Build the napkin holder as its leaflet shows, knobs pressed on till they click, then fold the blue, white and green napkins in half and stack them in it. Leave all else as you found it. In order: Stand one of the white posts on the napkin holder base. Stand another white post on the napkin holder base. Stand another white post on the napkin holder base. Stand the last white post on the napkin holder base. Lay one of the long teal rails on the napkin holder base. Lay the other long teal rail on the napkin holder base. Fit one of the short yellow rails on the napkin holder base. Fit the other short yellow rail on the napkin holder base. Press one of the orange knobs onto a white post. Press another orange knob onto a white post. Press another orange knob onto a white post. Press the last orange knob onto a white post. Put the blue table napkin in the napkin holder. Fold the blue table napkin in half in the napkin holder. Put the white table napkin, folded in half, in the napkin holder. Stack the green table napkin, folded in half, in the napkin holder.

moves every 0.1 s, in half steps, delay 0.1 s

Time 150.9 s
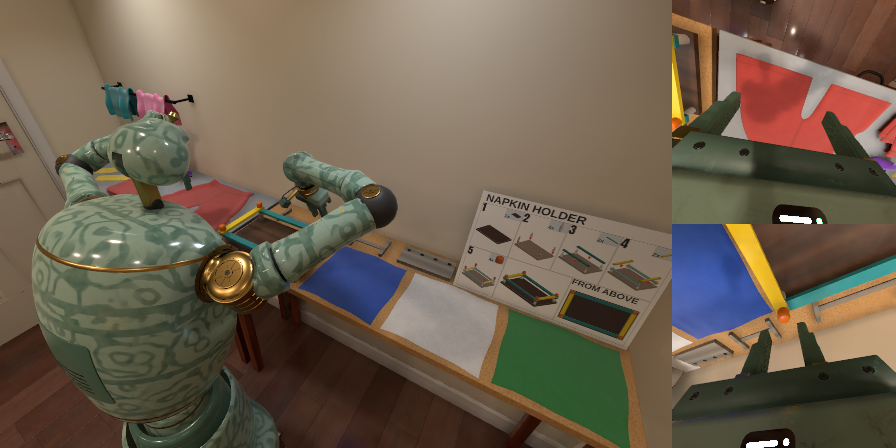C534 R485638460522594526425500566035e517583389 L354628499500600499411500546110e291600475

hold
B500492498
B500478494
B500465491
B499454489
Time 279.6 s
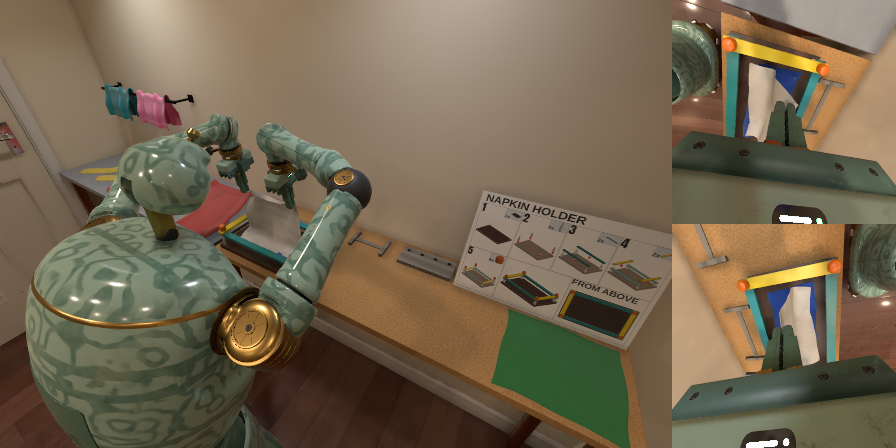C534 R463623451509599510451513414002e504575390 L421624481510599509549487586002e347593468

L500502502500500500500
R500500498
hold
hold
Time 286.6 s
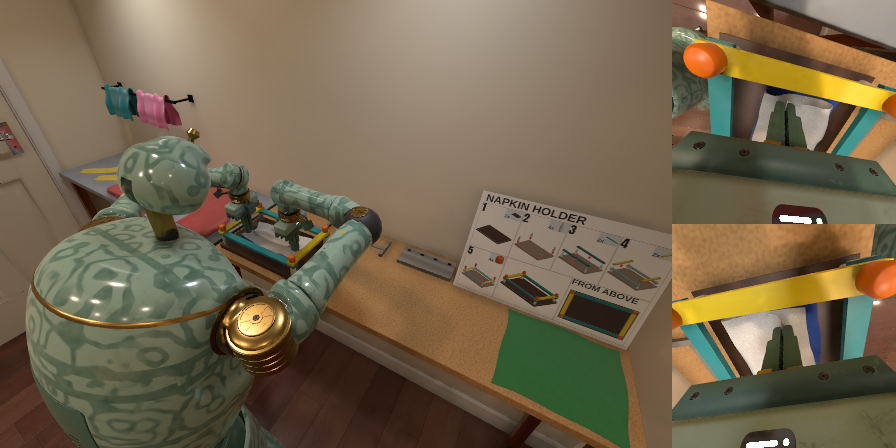C534 R463663449503600506450506413002e511600394 L419661475503600506550494586002e345613470

R499506496498500502500 L497504495
R497504495 L497502495
R499502496 L496502497
R499502496
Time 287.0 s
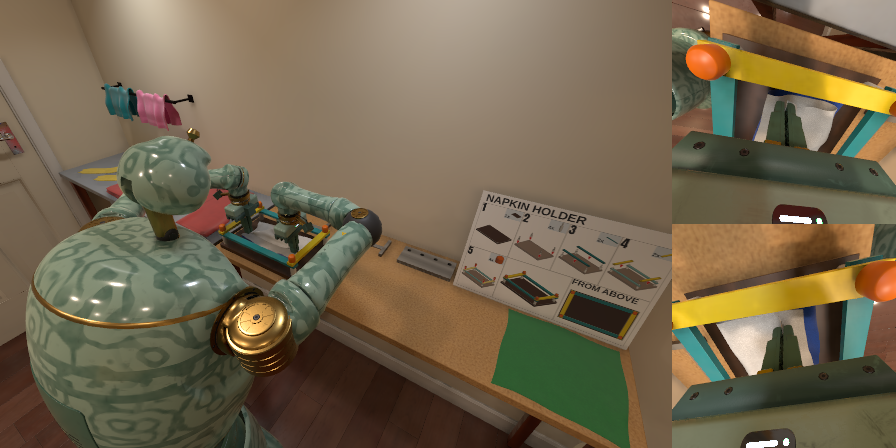C534 R462664448502600505450505413002e512601394 L419662474503600504550495586002e344614470

hold
hold
hold
R499498496500500500514 L497498495500500500515
R497496493500500500515 L495496493
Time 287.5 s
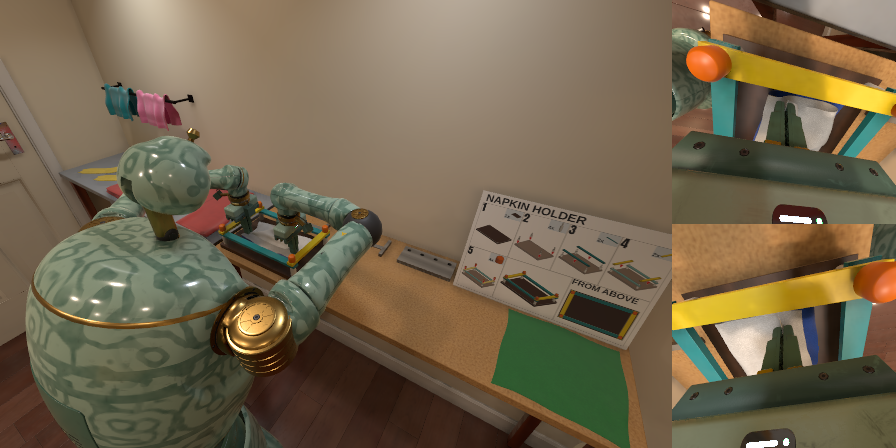C534 R462665448502600505450505413002e512601394 L419663474503600504550495586002e344614470

R495496491 L495496491
R495498491500500500508 L495498491500500500508
R495500491 L495500491
R495500491500500500507 L495500491500500500507
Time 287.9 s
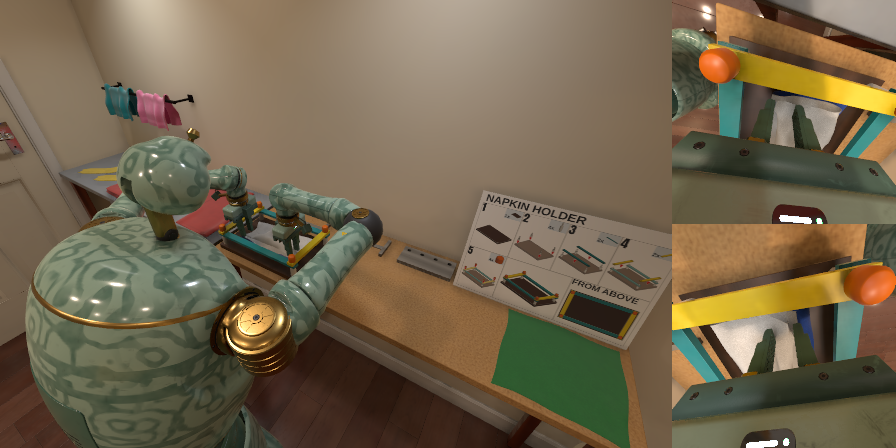C534 R461664446502600505450505413025e512601394 L418662473503600504550495586025e343614469

R495498493 L495498491
R495498493 L495498491
R497496495 L497496495
R498492498 L498492498
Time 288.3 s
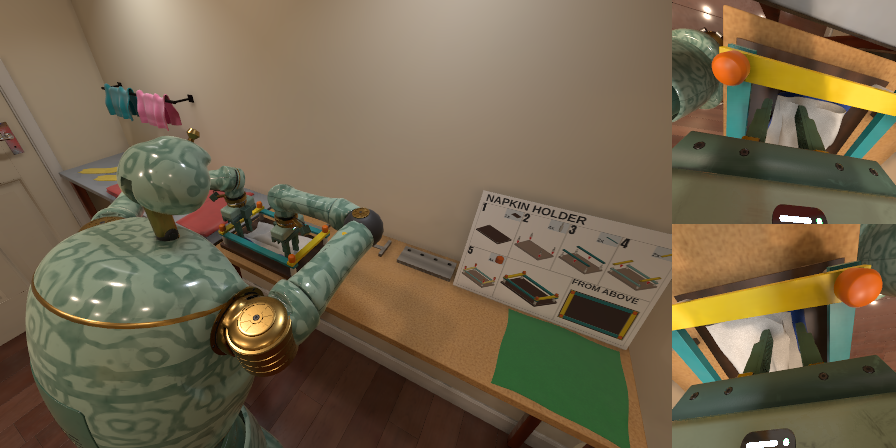C534 R461664445502600505450505413032e512601394 L417662471503600504550495586032e342614469

R500486498 L500486500498500502500
R500482498498500502500 L500482498
R500476498496500501500 L500476498498500502500
R498470498496500501500 L500470498498500502500
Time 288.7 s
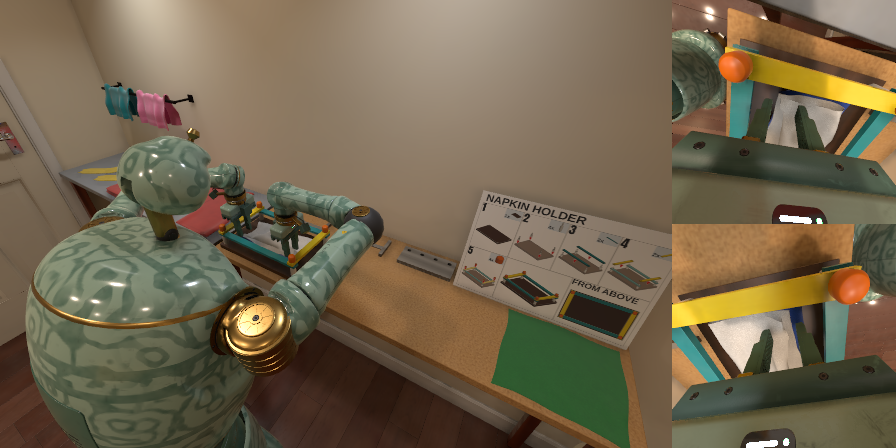C534 R460662444502600504450504413032e512599393 L417660471502600503550496586032e343612469

R498462500 L498462498498500502500
R498456500498500502500 L500456498498500502500
R498452498498500502500 L500452500495500503500
R500452498498500502500 L500454500
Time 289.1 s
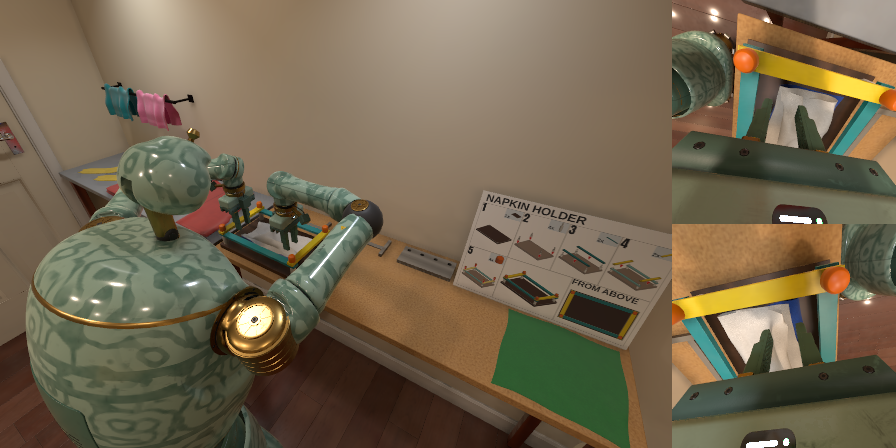C534 R460654444501600502450502413032e511594393 L417652471501600502550498586032e344607470

R500450498 L498460500
R498454498 L498466498
R498472498 L500480498
hold
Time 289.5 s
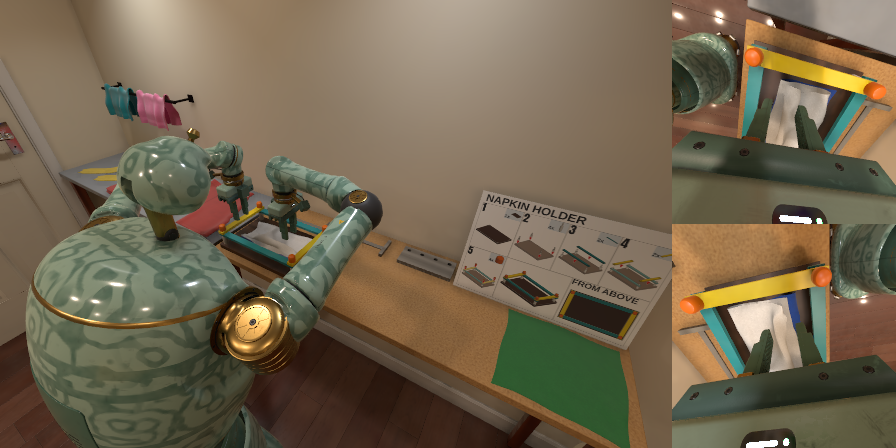C534 R460643444500600501450501413032e510587392 L417643471500600500550500586032e345601469

hold
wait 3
R500500500
hold
hold
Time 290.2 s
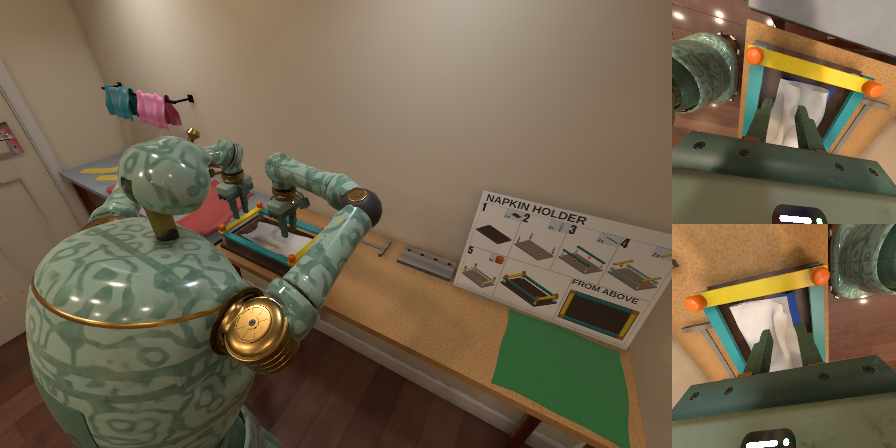C534 R460642444500600501450501413032e510587391 L417642471500600500550500586032e345600469

hold
R493504507500500500495
R487510516500500500485
R482518525
R479524531500500500491
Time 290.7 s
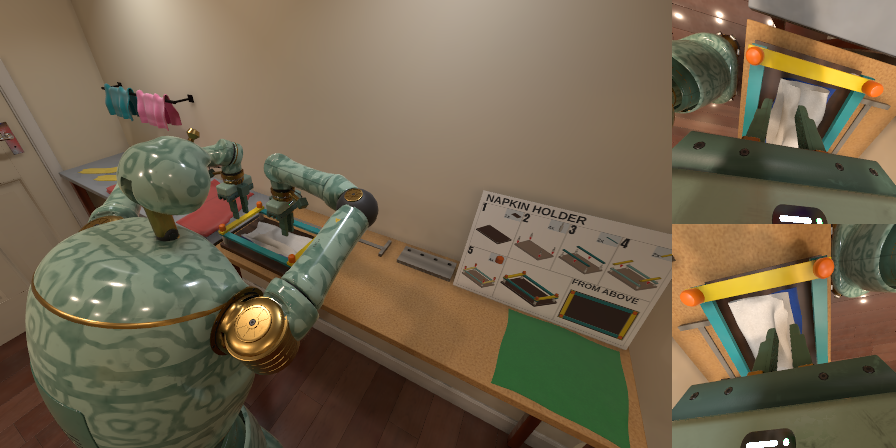C534 R459644447500600500450500413017e508588393 L417642471500600500550500586032e345600469

R478526533
R479528531500500500494
R479530529
R481532527
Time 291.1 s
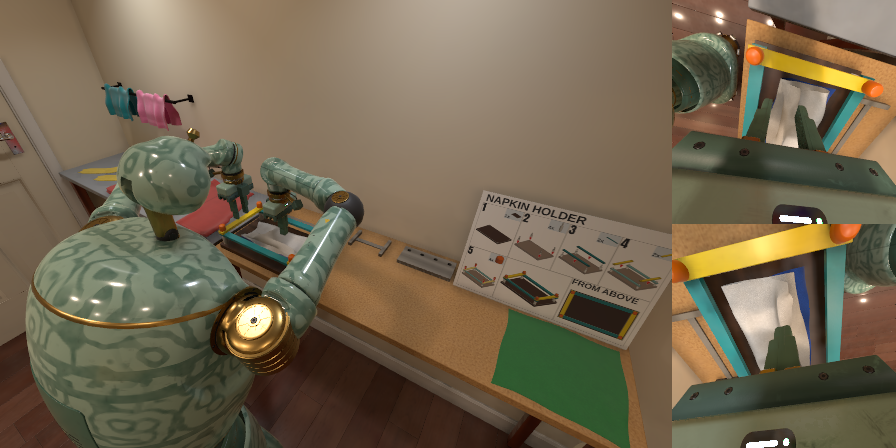C534 R454650454500600499450499413000e501593399 L417642471500600500550500586032e345600469

R483534528
R484534526
R487528518502500500500
R492522511
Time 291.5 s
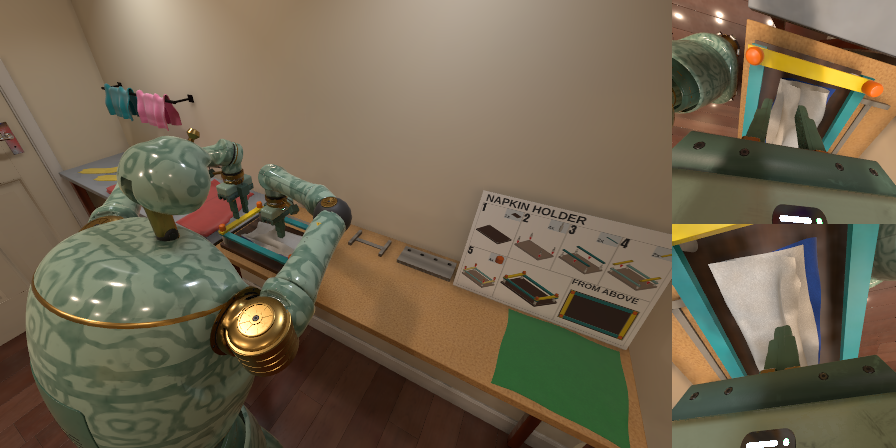C534 R450658460500600499450499413000e495599403 L417642471500600500550500586032e345600469

R495520503
R496520497
R495516491
R496510489
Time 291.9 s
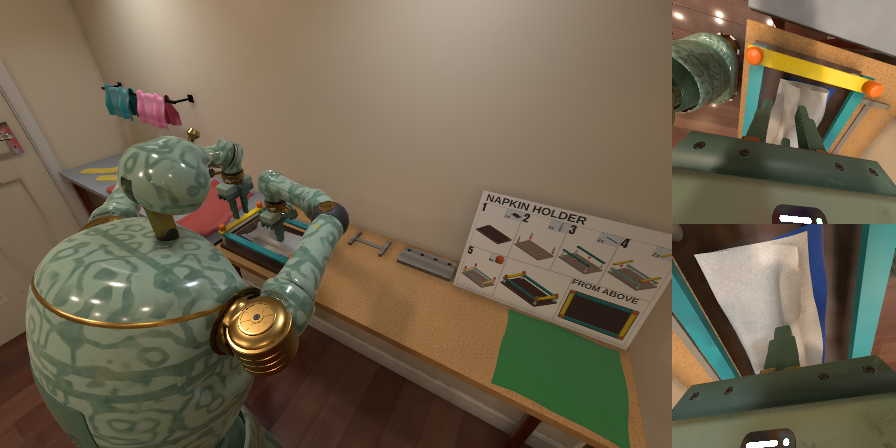C534 R449663461500600500450500413000e493602404 L417642471500600500550500586032e345600469

R494508489
R492508488
R492506487
R494504487
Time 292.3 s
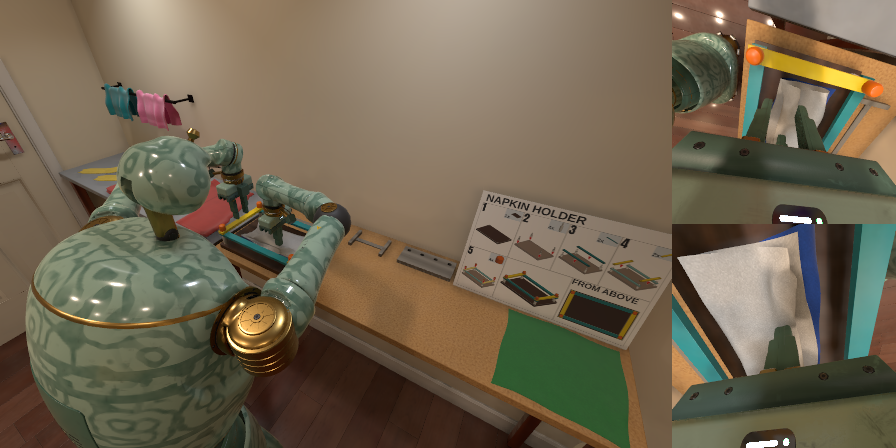C534 R448665458500600500450500413000e494603404 L417642471500600500550500586032e345600469

R494504489
R493502491
R495496493
R499488496
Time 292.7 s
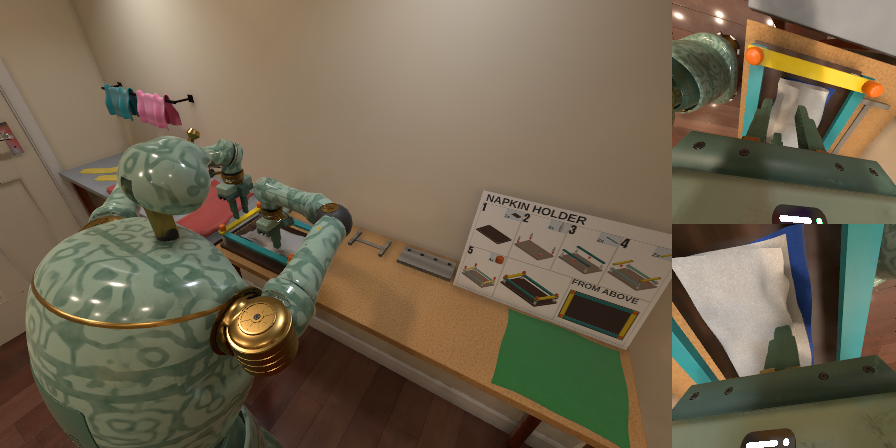C534 R446666456500600500450500413000e495603403 L417642471500600500550500586032e345600469

R503478496
R505468495500500500514
R511454486500500500512
R522440477500500500525
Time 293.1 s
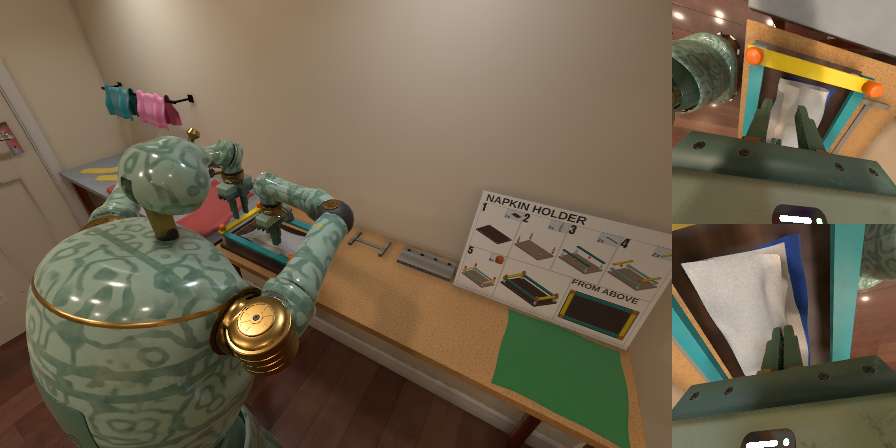C534 R447660455500600500450500413014e496600403 L417642471500600500550500586032e345600469

R536434467
R545434459498500500520
R545444461
R536458467
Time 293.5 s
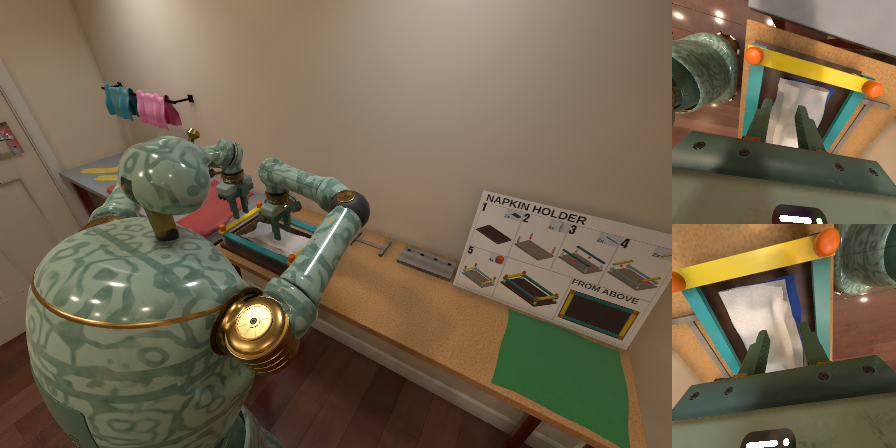C534 R455646448500600501450501413040e504591397 L417642471500600500550500586032e345600469

R519478481
hold
hold
R500500500500500500500
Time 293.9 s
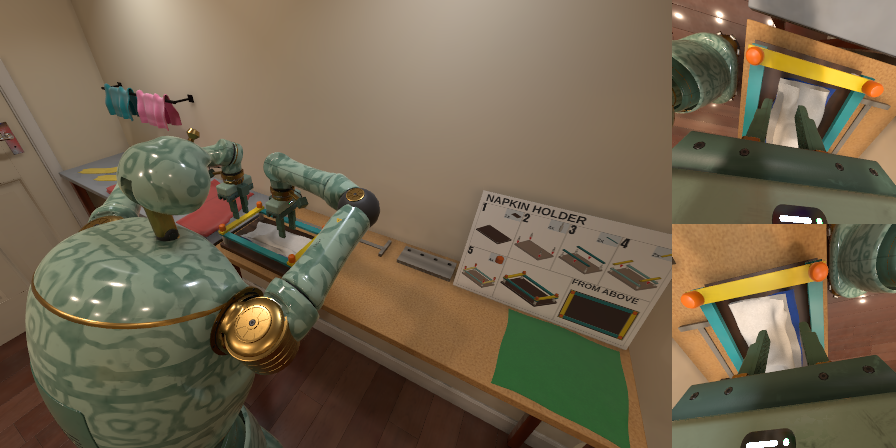C534 R459642445500600500450500413040e509587392 L417642471500600500550500587032e345600469

hold
hold
B500497500
B500491500
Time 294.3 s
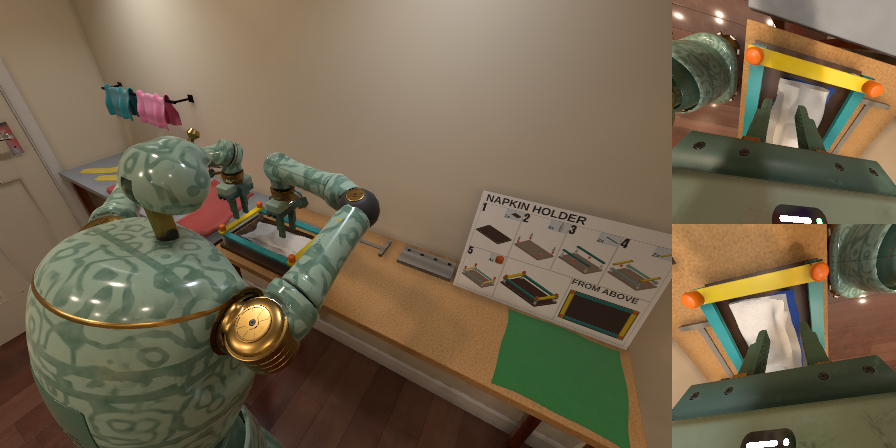C534 R459642445500600500450500413040e509587392 L417642471500600500550500586032e345600469

B500484500
R503498496 B500477500
B500471499
L500498498 B501466499
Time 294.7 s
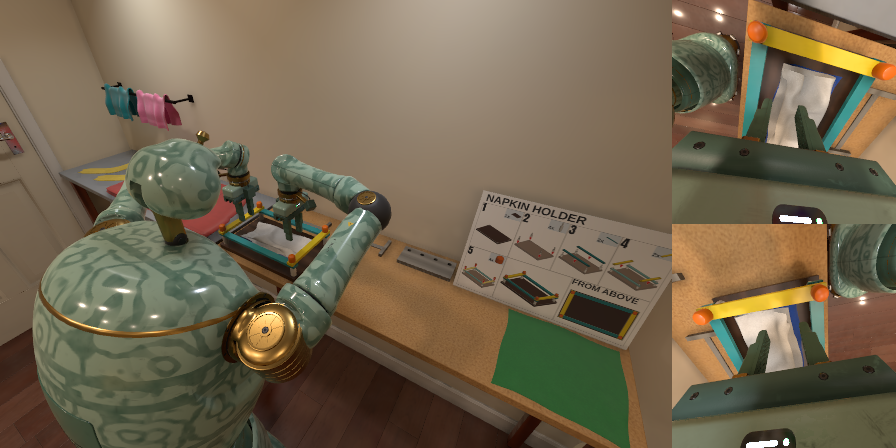C534 R465642441500600500450500413040e515587389 L423642467500600500550500586032e351600466

B501460500
B500454500
B500449499
B501444499
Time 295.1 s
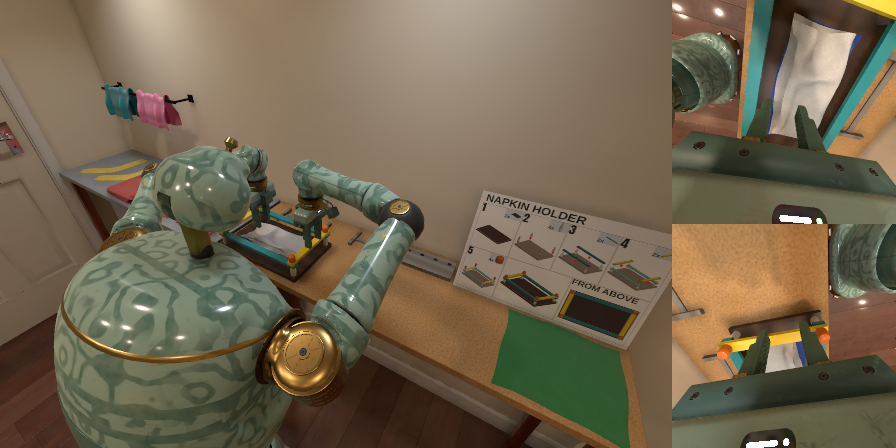C534 R482642431500600500450500413040e530587380 L440642457500600500550500586032e366600457

B501440499
B501437499
B501434500
B500432499
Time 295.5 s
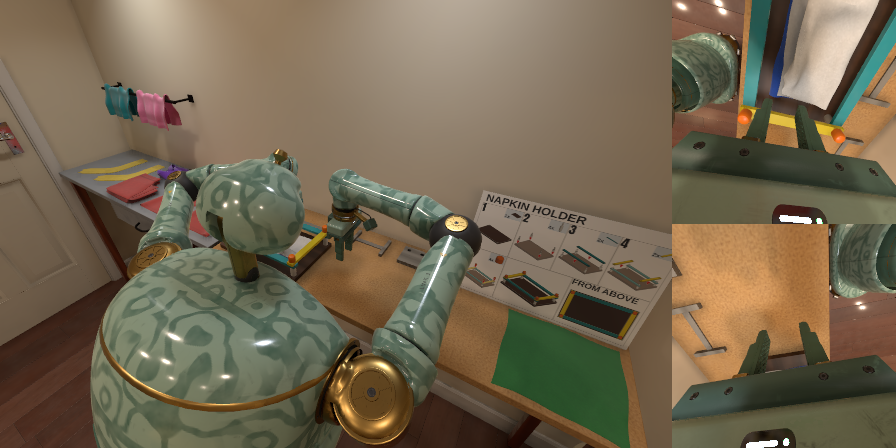C534 R506642417500600500450500414040e553587366 L464642443500600500551500586032e389600444

B500430499
B501429499
B501429499
B501429499
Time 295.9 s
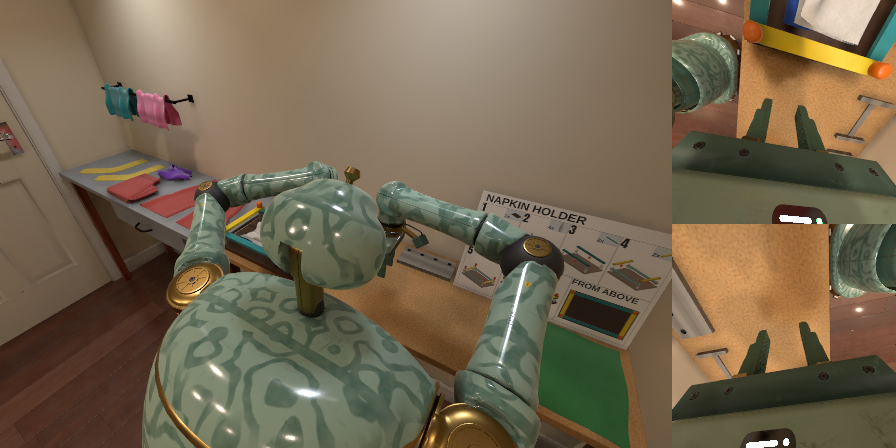C534 R533642400500600500449500414040e579587349 L491642427500600500551500586032e416600427

B501430499
B501431500
B500434499
B500436499
